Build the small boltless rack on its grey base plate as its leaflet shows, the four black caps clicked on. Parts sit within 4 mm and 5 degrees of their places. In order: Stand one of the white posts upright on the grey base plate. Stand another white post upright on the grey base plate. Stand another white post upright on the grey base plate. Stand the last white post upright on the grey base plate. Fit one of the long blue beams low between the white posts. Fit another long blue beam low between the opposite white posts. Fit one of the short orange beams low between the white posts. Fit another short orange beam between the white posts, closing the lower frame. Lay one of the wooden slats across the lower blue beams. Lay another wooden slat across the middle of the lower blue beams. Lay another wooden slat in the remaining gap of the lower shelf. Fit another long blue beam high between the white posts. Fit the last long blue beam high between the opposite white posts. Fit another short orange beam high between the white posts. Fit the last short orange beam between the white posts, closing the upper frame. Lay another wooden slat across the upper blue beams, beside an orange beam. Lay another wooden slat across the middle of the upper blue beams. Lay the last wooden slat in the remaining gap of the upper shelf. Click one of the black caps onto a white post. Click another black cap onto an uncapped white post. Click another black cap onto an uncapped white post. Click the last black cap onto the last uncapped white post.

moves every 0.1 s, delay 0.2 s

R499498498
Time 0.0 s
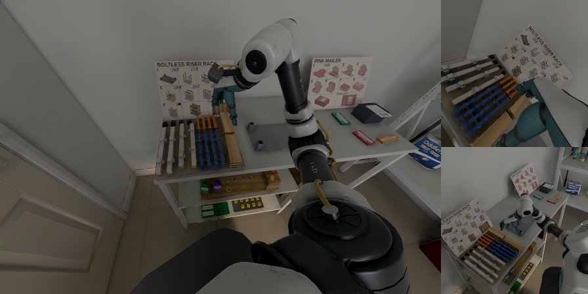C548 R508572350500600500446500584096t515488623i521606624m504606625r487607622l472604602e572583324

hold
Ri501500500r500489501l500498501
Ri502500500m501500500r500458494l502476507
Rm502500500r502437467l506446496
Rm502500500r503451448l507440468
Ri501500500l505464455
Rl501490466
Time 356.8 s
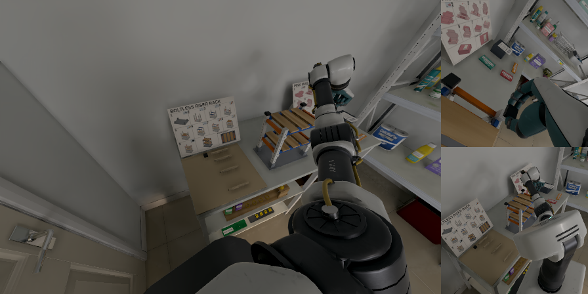C545 R632597407499600500592501539019t514529624i524564625m506563625r490543556l478542551e581574324

hold
hold
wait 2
R497499497
hold
hold
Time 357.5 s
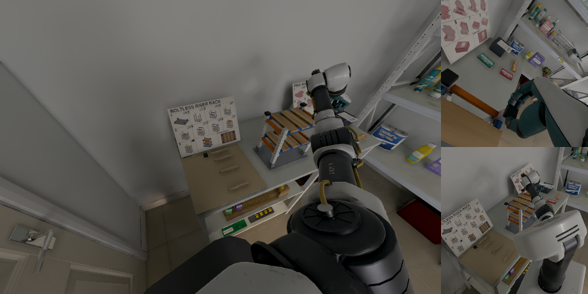C545 R633601407499600500592501539019t514529624i524564625m506563625r490543556l478542551e582575323

hold
hold
R499498496501500500500
R499498496502499500500
R499500496
R499503496
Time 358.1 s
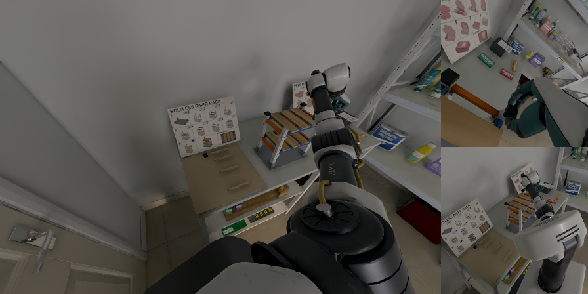C545 R632601406500600501592500539019t514529624i524564625m506563625r490543556l478542551e584576321

R499505497
R498505497
R498505498
R498504497
R499504497
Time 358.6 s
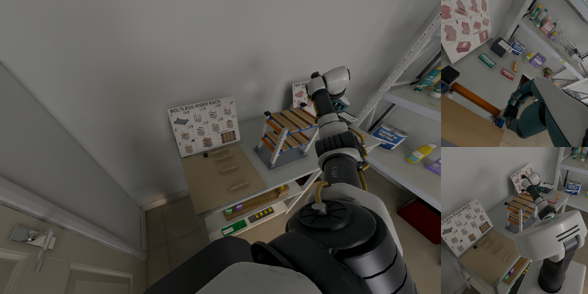C545 R632604406499600502592500540019t514529624i524564625m506563625r490543556l478542551e586577320

R499504497
R499505497
R498506497
R498506497
R499499498
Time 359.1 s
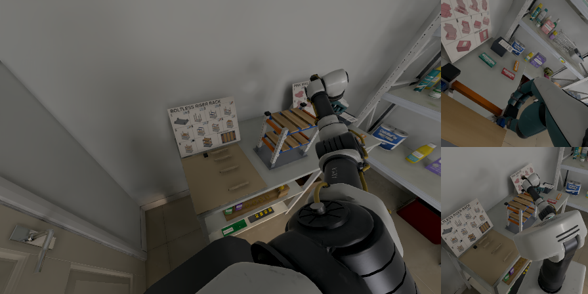C545 R633606406500600502592499540019t514529624i524563625m506563625r490543556l478542551e587578319

hold
hold
R498499498
hold
hold
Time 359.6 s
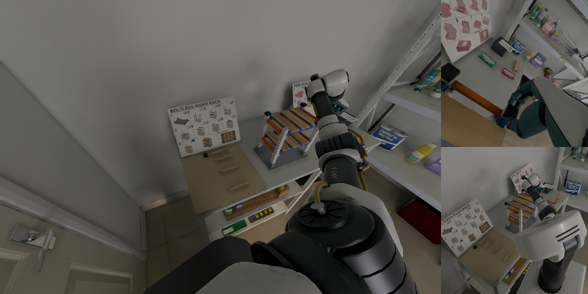C545 R633605406499600502592500540019t514529624i524563625m506563625r490543556l478542551e586577320

hold
Rt502513497i499494499m500494498
R498499497t500501500i500499500m500499500
Rt500498500i500502500m500502500
Rt500497500i500504500m500504500
Rt500494500i500507500m500508500r500499502l500499501
Ri500506500r500499504l500499504
Rl500499503
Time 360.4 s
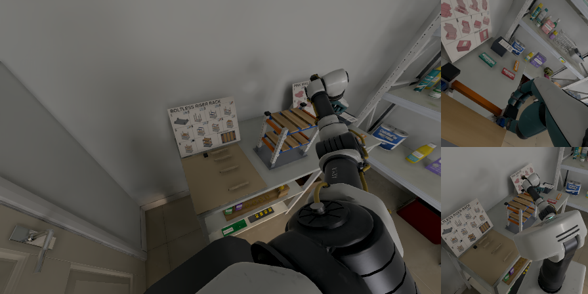C545 R632606406499600502592500540026t514526624i524567625m506567625r490543556l478542551e586578319

Rt501499500m500501500r500499506l501499505
hold
Rr500499505l500500503
R499493497r500500502l500500502
R499484497r500500502
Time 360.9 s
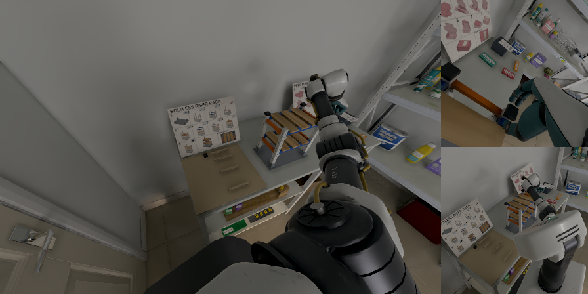C545 R632605406499600502592500540035t515521624i524572625m506572625r490540564l478540557e586578319

R495474498500499499500
R486468499499496499500
R471471500498492500500l501499501
R455480500496487500500
R444491500495483500500
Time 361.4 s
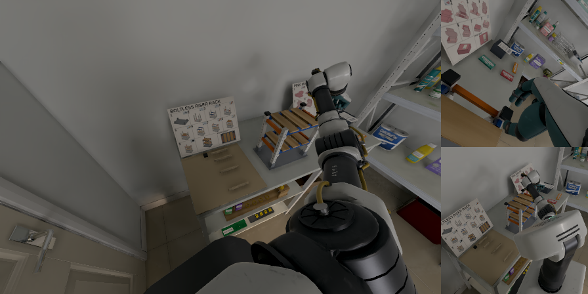C545 R628595406500600500590500544035t515521624i524572625m506572625r490540566l478539559e584575321

R439499498495481499500
R437501496495481499500
R437503493495481500500
R437504492496481500500
R438505490497481500500
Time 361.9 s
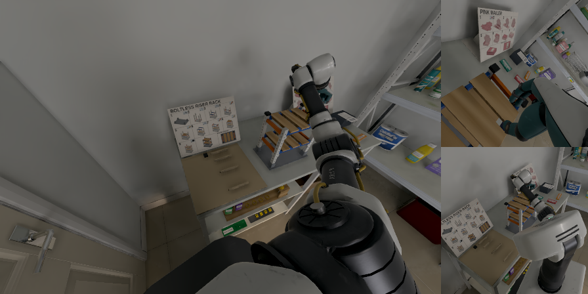C545 R604594406502600494576502565035t515521624i524572625m506572625r490540566l479539560e584582319

R438506488497482500500
R440506486497482500500
R439508486497482501500
R441510487498483501500
R444514490499484502500
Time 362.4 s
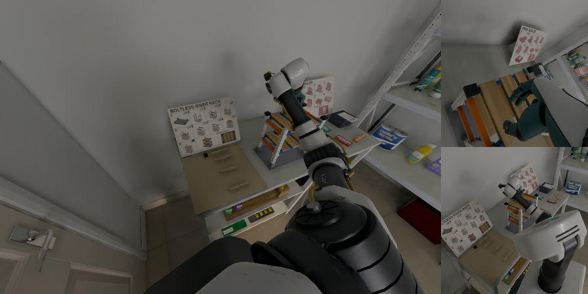C545 R575597401506599490553505585036t515521624i524572625m506572625r490540566l479539560e578591319

R448517493499484502500
R450522497499485503500
R450526501500485503500
R449530504501485503500
R449532506501485503500
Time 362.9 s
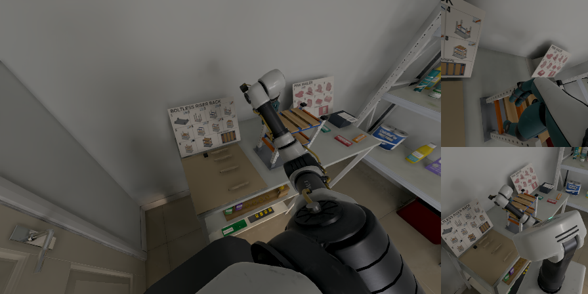C545 R550606397506599489529509595036t515521624i524572625m506572625r490540566l479539560e564603318

R449533506501485503500
R449533506501486503500
R449533505502486503500
R450533504502486503500
R450533503502486502500
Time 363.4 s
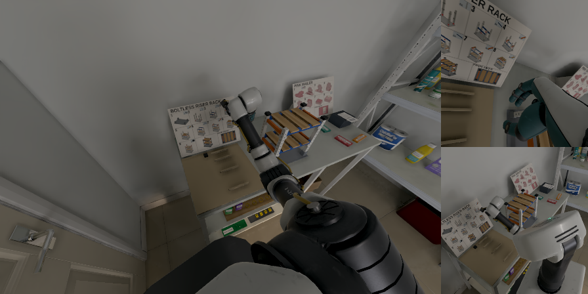C545 R526622400503600492505508600036t515521624i524572625m506572625r490540566l479539560e545612314

R450533502502487502500
R449532501502487502500
R449533500503487502500
R450534499503487501500
R451535498503487501500
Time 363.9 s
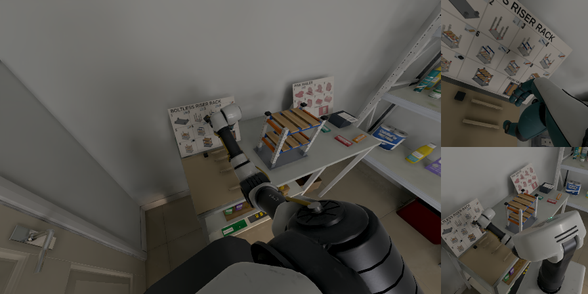C545 R500640402501600495480505598035t515521624i524572625m506572625r490540566l479539560e529617310

R455535497503488501500
R461535497503490501500
R472534497502493501500
R484530497
R494523498
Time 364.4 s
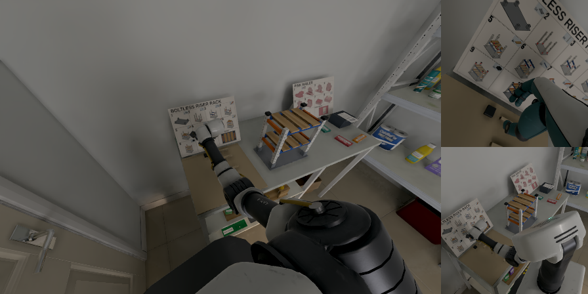C545 R480657402501600499463501593035t515521624i524572625m506572625r490540566l479539560e517617306

R498512498501499500500
hold
hold
hold
hold
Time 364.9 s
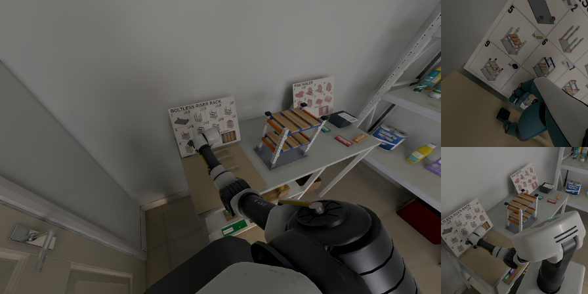C545 R479664402501600500461500592035t515521624i524572625m506572625r490540566l479539560e516617305

hold
R501498499
R501498500
hold
R500498500
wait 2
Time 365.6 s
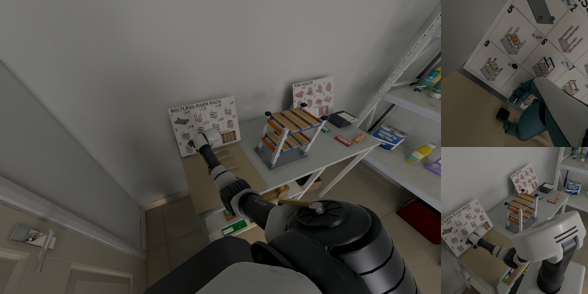C545 R479664402501600500461500592035t515521624i524572625m506572625r490540566l479539560e516617305

R500502499500500501500
R500507499
R501513498
R500516498
R499515498
R499513499t500505500i500495500m500495500
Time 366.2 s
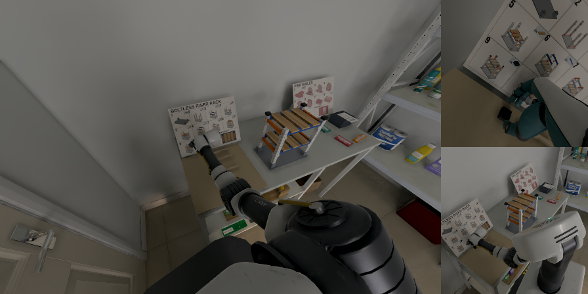C545 R479669402500600499461500592035t515521624i524572625m506572625r490540566l479539560e517617305

R500508499
R500504499t500505500i500495500m500495500
Rt500504500i500495500m500495500
Rt500504500i500495500m500495500
Rt500499500i500495500m500494500
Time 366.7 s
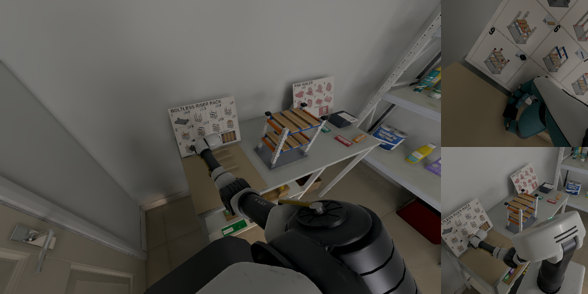C545 R479673402500600500461500592023t515527625i524565625m506565626r490540566l479539560e516617306

Rt500505499i499498500m500498499
Rt501515496i499496498m500495497r500500497l500501498
R500497498t502525492i498493497m500493496l501500497
R500490498i499490496m500491495r500500497l501500497
R500481499i499488497m499489496r500500497l501500497
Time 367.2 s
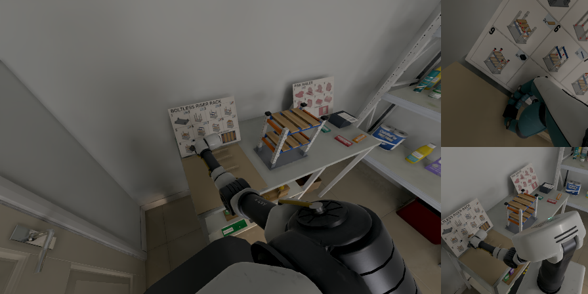C545 R479673402500600500461500592020t516529624i524564625m506564625r490540564l479539558e516617305

R501472500r500500497
R504465500r500500497l500500498
R509458501500498501500t502522493i498489496m500489495r500500497l500500498
R515452502499497501500
R520448503499495501500r500501497l500501498
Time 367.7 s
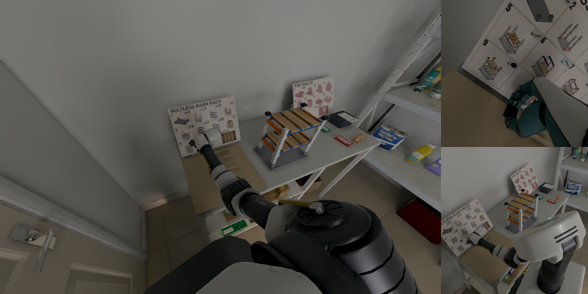C545 R481660403499600500461500592019t515529624i524564626m506564625r490540560l479539554e518617306

R523445503499495501500
R525445502500494501500
R525445501500494501500r500501499l500501499
R525445499500493501500
R525445498499493501500
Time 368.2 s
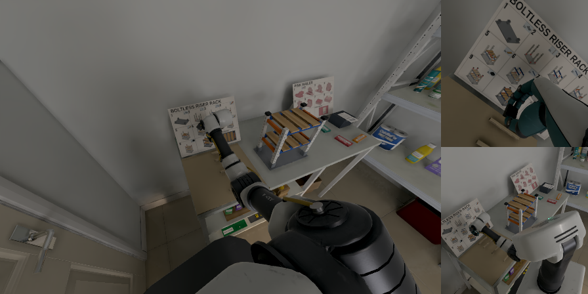C545 R492634404497600499452499588019t515529624i524563625m507563625r490541557l478541551e528614312

R526446496500493501500r499502499
R525447495500493501500
R525448493500493500500
R524448492500494500500
R522452492501494500500
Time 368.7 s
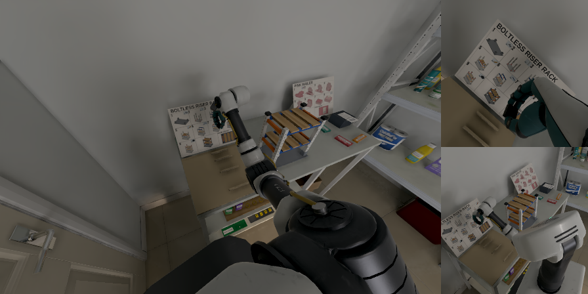C545 R503612403496600499443499582019t515529624i524563625m507563625r490543556l478541551e540606321

R519459492501495500500
R512474494
hold
hold
R499498499
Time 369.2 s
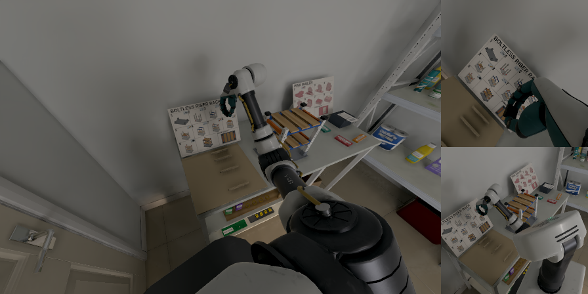C545 R511596401497600500438498578019t515529624i524563625m507563625r490543556l478541551e548599325

hold
B500500496
B500500484
B501500466
B501500449
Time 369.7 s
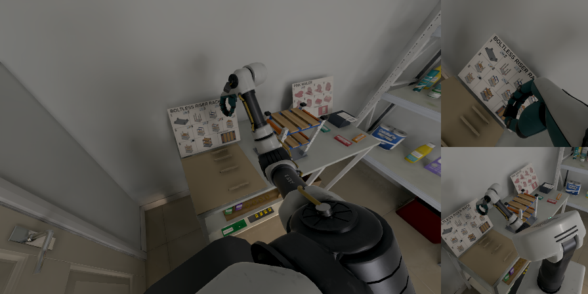C545 R511596401497600500438498578019t515529624i524563625m507563625r490543556l478541551e549599325

B501500438
B501500431
B501500431
B500500437
B500500448
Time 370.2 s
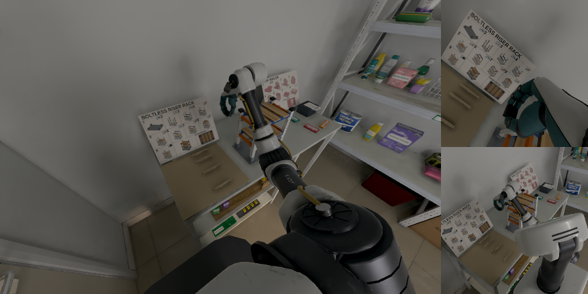C545 R511596401497600500438498578019t515529624i524563625m507563625r490543556l478541551e548599325

B501500463
B501500480
hold
hold
hold
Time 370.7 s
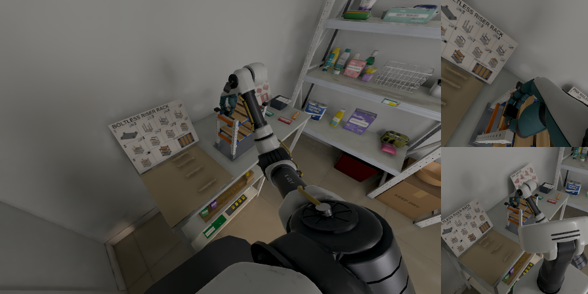C545 R510596401496600500438498578019t515529624i524563625m507563625r490543556l478541551e548599325

hold
hold
R511493496500498499500
R521490495500496498500
R528495494501495497500
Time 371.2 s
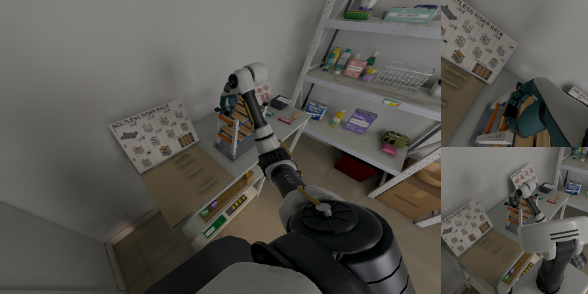C545 R513595401497600500437499578019t515529624i524563625m507563625r490543556l478541551e550598325

R526505494500495498500
R517515495
R507518497
R499513498
R498505499
